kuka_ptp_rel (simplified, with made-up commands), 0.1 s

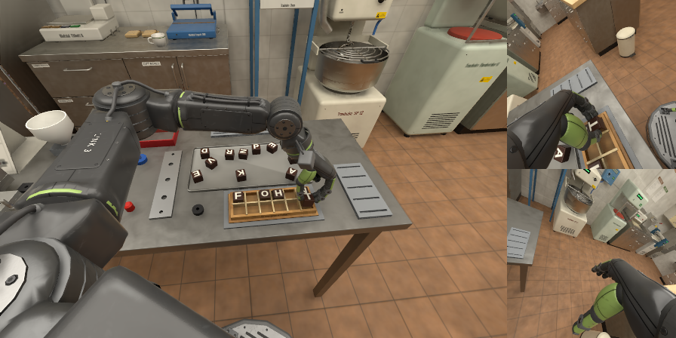R joints 144 77 -97 101 95 -99 24, 391 -413 348, 0 0 -100, 100 0 0, 96, tips 15 -12 123, 21 106 124, 4 106 125, -13 107 122, -28 104 102. L joints 90 39 -92 106 91 -58 13, 437 49 54, -20 4 -98, -53 83 14, 24, tips 15 -26 125, 24 -64 126, 7 -65 126, -10 -42 58, -22 -41 53. Torso joints 395. Base. Head 27 47. Camera 94 34 484, 61 31 -73, 45 -89 0

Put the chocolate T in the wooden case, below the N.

L: PTP_REL {A1 -0.05, A2 -0.47, A3 -0.23, A4 -0.32, A5 -0.64, A6 0.08, A7 0.25}
L: GRIP(8.8)
